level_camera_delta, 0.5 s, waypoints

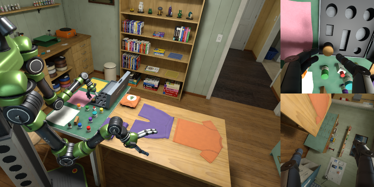R 103 774 602, 94 31 15, 24 -89 39, 126, tips 0 -75 146, 12 74 147, -12 74 147. L -405 1016 1296, 0 100 0, 94 0 -34, 44, tips 0 31 145, 12 -30 146, -12 -30 146. Base. Camera 1895, 3 58 81, 100 -6 0

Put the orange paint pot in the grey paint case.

R500500500 L392491434500500501500t500500500i500499501m500500501 B500500500
